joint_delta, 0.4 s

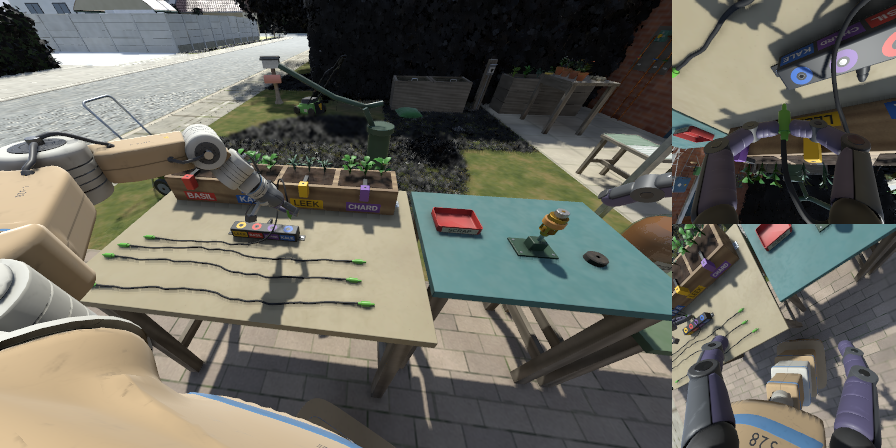R joints 146 36 -88 112 -84 35 -84, 359 -178 1218, 37 25 -90, -13 -94 -31, 126, tips 0 -74 146, 0 74 147. L joints 90 69 -92 97 -54 -9 24, 502 425 918, 52 -13 -84, 6 99 -11, 8, tips 0 13 130, 0 -12 131. Torso joints 483. Base. Head 29 42. Camera 95 41 1359, 65 35 -67, 48 -88 0

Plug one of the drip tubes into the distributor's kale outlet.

R500500500500500500500500 L424527474508629457380492t500478483i500533470 B500500500
